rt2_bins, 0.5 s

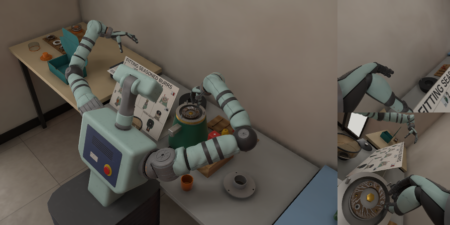R 501 -52 244, 0 0 -100, 27 96 0, 17, tips 12 25 105, 20 54 106, 5 54 105. L 538 484 313, 14 -60 -79, -89 27 -36, 81, tips 13 10 103, 18 -89 104, 3 -89 105. Base. Camera -411 -784 1193, 53 53 -66, 71 -70 1

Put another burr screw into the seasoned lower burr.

0 137 116 131 128 128 128 200 128 128 128 128 128 128 128 128 128 128 128 128 128 128 128 0 128 128 128 128 128 128 128 128 128 128 128 128
